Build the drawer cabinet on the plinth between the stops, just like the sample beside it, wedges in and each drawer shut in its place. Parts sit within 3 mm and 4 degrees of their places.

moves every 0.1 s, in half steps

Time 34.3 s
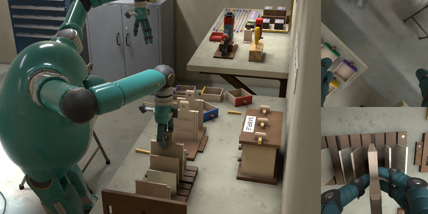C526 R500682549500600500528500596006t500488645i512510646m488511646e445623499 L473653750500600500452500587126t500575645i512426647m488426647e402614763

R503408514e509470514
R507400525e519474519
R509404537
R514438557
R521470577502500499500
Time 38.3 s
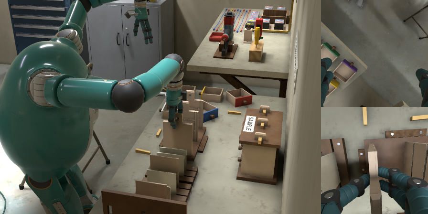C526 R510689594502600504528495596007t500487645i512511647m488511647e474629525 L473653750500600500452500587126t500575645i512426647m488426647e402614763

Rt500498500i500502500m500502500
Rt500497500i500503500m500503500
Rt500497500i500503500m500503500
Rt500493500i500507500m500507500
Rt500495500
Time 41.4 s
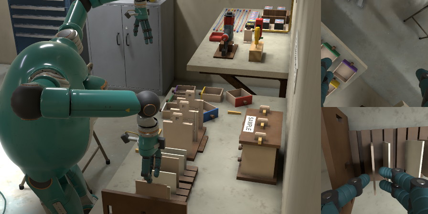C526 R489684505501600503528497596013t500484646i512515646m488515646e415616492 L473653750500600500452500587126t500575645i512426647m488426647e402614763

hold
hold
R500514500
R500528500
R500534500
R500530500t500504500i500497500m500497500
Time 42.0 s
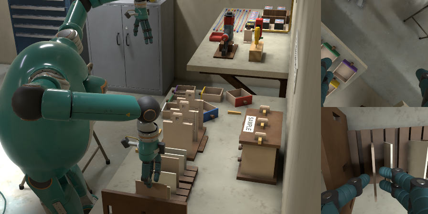C526 R489689505501600503528497596013t500484646i512515646m488515646e416617492 L473653750500600500452500587126t500575645i512426647m488426647e402614763

R500520500t500505500i500496500m500496500
R501510502t500505500i500496500m500496500
Rt500505500i500496500m500496500
Rt500505500i500496500m500496500
Rt500505500i500496500m500496500
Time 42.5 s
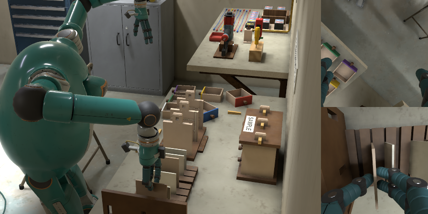C526 R489692505501600503528497596002t500491646i512510647m488510647e416617492 L473653750500600500452500587126t500575645i512426647m488426647e402614763

Rt500501499i500499500m500499500
Rt500511494i500492496m500492496
Rt500521487i500484492m500484492
R499496498t500528482i500479488m500478488
R497474499i500480489m500479489
R496448501500502500500t500526484
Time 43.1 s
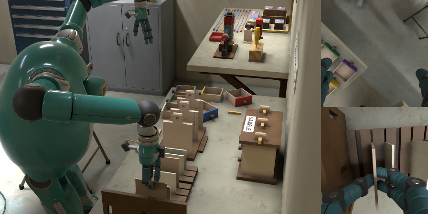C526 R489690505501600503528497596000t500493644i512508646m488508646e416617492 L473653750500600500452500587126t500575645i512426647m488426647e402614763

R484424508500506500500
R469410515500512500500
R468406528499518498500
R478414546499524498500
R500426572498530501500
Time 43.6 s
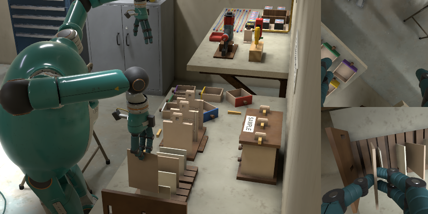C526 R483666511503600502541496591000t500493644i512508646m488508646e408613493 L473653750500600500452500587126t500575645i512426647m488426647e402614763

R523438594497536499500
R536450606497540499500
R541460611499540498500e606510518
R546466611499540496500
R548466610499540496500
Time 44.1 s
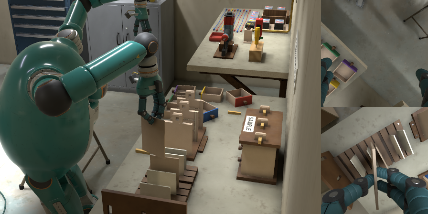C526 R492653540505600499570497571000t500493644i512508646m488508646e433615496 L473653750500600500452500587126t500575645i512426647m488426647e402614763

R548470610499540498500
R548470612499540496500
R548470612499540496500e596474578
R548470612499540496500e578456587
R548470610499540496500e564446596
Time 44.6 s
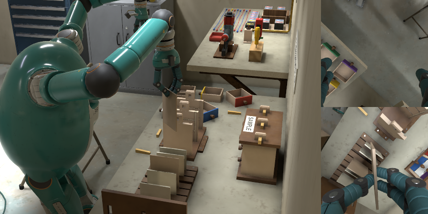C526 R506645570506600495591497541000t500493644i512508646m488508646e461610516 L473653750500600500452500587126t500575645i512426647m488426647e402614763

R548470612499540496500e554444604
R548474612499538496500e548452610
R550476612499538496500e543466616
R550480612499538496500e540478626
R553492613499538496500e534490630
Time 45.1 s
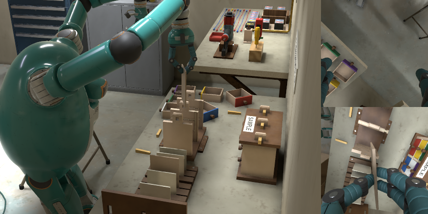C526 R519638601506599490600495505000t500493644i512508646m488508646e474599548 L473653750500600500452500587126t500575645i512426647m488426647e402614763

R554512610498536494500
R555530606500534494500
R552550592501528496500
R547562572499522498500
R531560546499514498500
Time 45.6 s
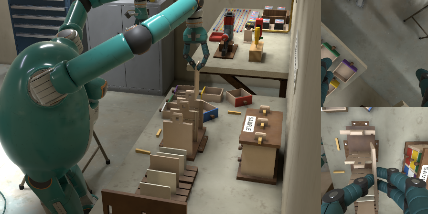C526 R533648627504599487597492476000t500493644i512508646m488508646e479605582 L473653750500600500452500587126t500575645i512426647m488426647e402614763

R516546522501508497500
R506524506
R502508499
hold
hold
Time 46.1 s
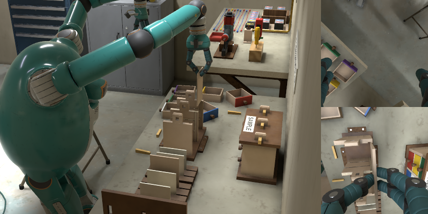C526 R535654630505599487596492472000t500493644i512508646m488508646e480609585 L473653750500600500452500587126t500575645i512426647m488426647e402614763

R500502500
R500504500499500503500
R498508501497500503500
R498512501497500503500
R498512501497500503500
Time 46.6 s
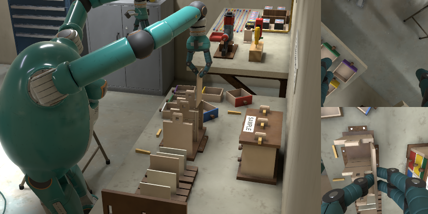C526 R534655630503599486596493473000t500493644i512508646m488508646e481610586 L473653750500600500452500587126t500575645i512426647m488426647e402614763

R500510500
R501508502t500525485i500480489m500478488
R502506506
R501508504
R501510502
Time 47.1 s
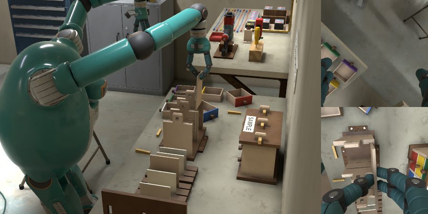C526 R535658631502599485596494473000t500493645i512508646m488508646e481612588 L473653750500600500452500587126t500575645i512426647m488426647e402614763

R499510498502500499500
R498510494504500499500
R497508492506500498500
R499504496e499494485
hold
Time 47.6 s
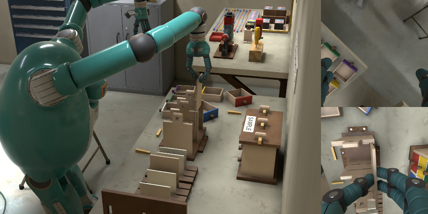C526 R534660630503599488596493472000t500493645i512508646m488508646e482612583 L473653750500600500452500587126t500575645i512426647m488426647e402614763

hold
hold
hold
hold
hold
R500498500
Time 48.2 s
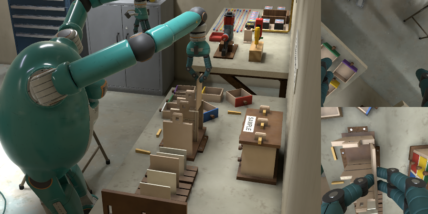C526 R534660630503599487596493473000t500493645i512508646m488508646e482611583 L473653750500600500452500587126t500575645i512426647m488426647e402614763

hold
hold
R498516494504500499500
R496534489510500499500
R497546484512500498500
R497546484509500497500
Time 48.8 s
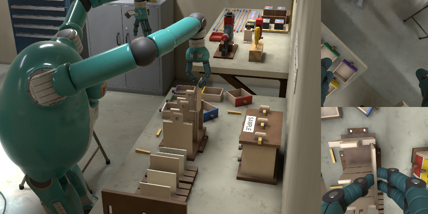C526 R534666628505600493596494472000t500493645i512508646m488508646e483614575 L473653750500600500452500587126t500575645i512426647m488426647e402614763

R497548492506500498500
R499548498
R500550500503500501500e506518492
R500550500
R500550500
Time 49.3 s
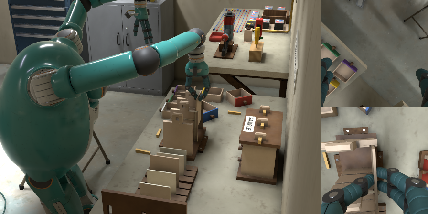C526 R534680627505600496596494472000t500493645i512508646m488508646e485619570 L473653750500600500452500587126t500575645i512426647m488426647e402614763

R500548500
R500542500
R500536500
R500520500
hold
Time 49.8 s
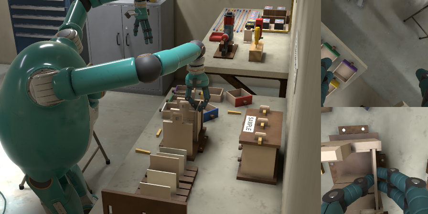C526 R533690627505600496596494472000t500493645i512508646m488508646e486625569 L473653750500600500452500587126t500575645i512426647m488426647e402614763

R500500500
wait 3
Rt500513494i500489496m500488495
Rt500499500i500499500m500499500
Rt500499500i500501500m500501500
Rt500498500i500503500m500503500
Rt500498499i500504499m500504499
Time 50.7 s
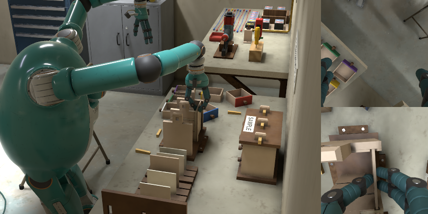C526 R533690627505600496596494472002t500491645i512510646m488510646e486625569 L473653750500600500452500587126t500575645i512426647m488426647e402614763

Rt500494500i500506500m500506500
Rt500493500
Ri500503501m500503501
hold
hold
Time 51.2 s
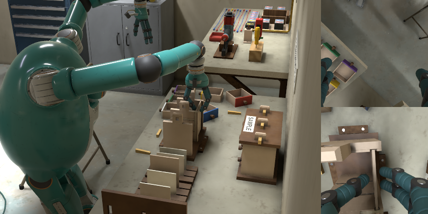C526 R533690627505600496596494472016t500483645i512516647m488516647e486625569 L473653750500600500452500587126t500575645i512426647m488426647e402614763

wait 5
R500502500
hold
hold
hold
R500474500
R499448496500496500500m500499500
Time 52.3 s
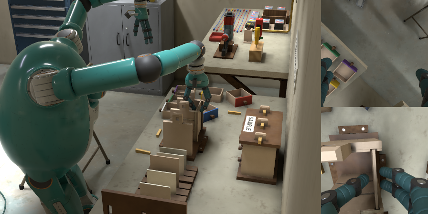C526 R533688627505600496596494472016t500483645i512516647m488516647e486624569 L473653750500600500452500587126t500575645i512426647m488426647e402614763

R496430478500480500500t500503499i500497499m500497499
R491424457500460500500t500499500i500499500m500499500e488458453
R487420433500444500500t500502499i500498499m500497499e483456429
R481428416499432503500t500500501i500501500m500501500e478466414
R470454398499428504500t500500501e472482397
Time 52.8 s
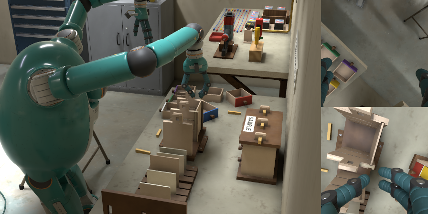C526 R531668613506600499599494512012t500484645i512514646m488514646e482614554 L473653750500600500452500587126t500575645i512426647m488426647e402614763

R463480390499428503500
R455506386499432503500
R454522387499436504500
R454528389499440504500
R453530391499444503500e434512404
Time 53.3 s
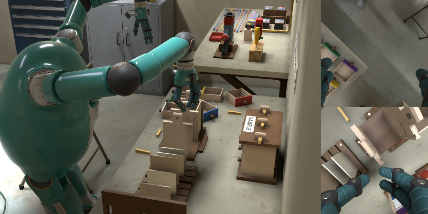C526 R519669583504600502573496568014t500484646i512515646m488515646e470617524 L473653750500600500452500587126t500575645i512426647m488426647e402614763

R451530392501448502500
R451528392501454502500
R450528390499460503500
R452528394499466503500
R455526403501472502500
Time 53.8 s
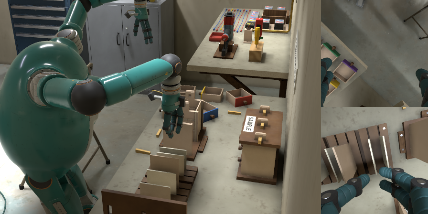C526 R506677553502600503540496592014t500484646i512515646m488515646e448619502 L473653750500600500452500587126t500575645i512426647m488426647e402614763

R462524416501476502500
R476526445499484503500
R489530474
R497520491500498500500
hold
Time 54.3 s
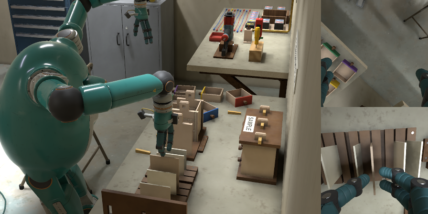C526 R499684540501600504528496596014t500484646i512515646m488515646e437620496 L473653750500600500451500587126t500575645i512426647m488426647e402614763

R500500500
hold
R501504502
R500516500
R500528500
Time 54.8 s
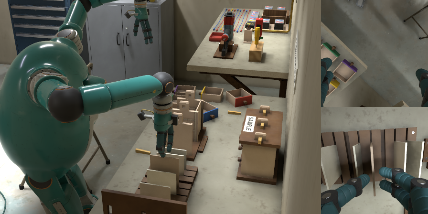C526 R499685540501600504528496596014t500484646i512515646m488515646e437621496 L473653750500600500452500587126t500575645i512426647m488426647e402614763

R500532500
R500530500t500504500i500497500m500496500
R500520500t500505500i500496500
R500510500t500505500m500496500
Rt500505500i500496500m500495500
